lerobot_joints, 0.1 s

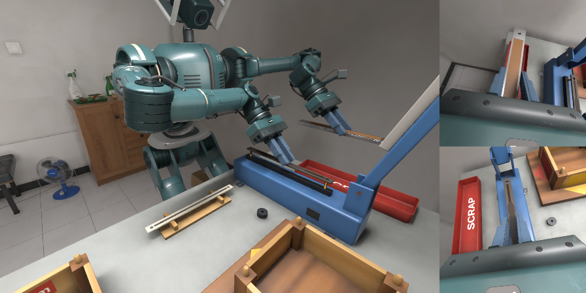R joints 85 19 -96 117 -144 94 100, 472 -12 900, 73 -1 -68, -1 -100 0, 17. L joints 99 51 -102 122 -135 70 81, 532 182 950, 74 -1 -67, -1 -100 -1, 29. Torso joints 322. Base. Camera 714 -455 1149, -69 60 -40, 66 75 -2
{"right_j1.pos": 84.6, "right_j2.pos": 18.5, "right_j3.pos": -95.9, "right_j4.pos": 117.4, "right_j5.pos": -144.4, "right_j6.pos": 94.3, "right_j7.pos": 99.9, "right_grip.pos": 15, "left_j1.pos": 99.1, "left_j2.pos": 50.9, "left_j3.pos": -101.8, "left_j4.pos": 121.9, "left_j5.pos": -135.0, "left_j6.pos": 70.4, "left_j7.pos": 80.9, "left_grip.pos": 27, "t1.pos": 322.5, "forward.pos": 0.0, "left.pos": 0.0, "turn_left.pos": 0.0}

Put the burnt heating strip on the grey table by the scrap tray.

{"right_j1.pos": 86.6, "right_j2.pos": 12.3, "right_j3.pos": -95.7, "right_j4.pos": 115.7, "right_j5.pos": -141.2, "right_j6.pos": 98.7, "right_j7.pos": 103.7, "right_grip.pos": 1, "left_j1.pos": 99.5, "left_j2.pos": 51.0, "left_j3.pos": -101.6, "left_j4.pos": 122.0, "left_j5.pos": -134.5, "left_j6.pos": 70.5, "left_j7.pos": 80.6, "left_grip.pos": 0, "t1.pos": 319.3, "forward.pos": 0.0, "left.pos": 0.0, "turn_left.pos": 0.0}
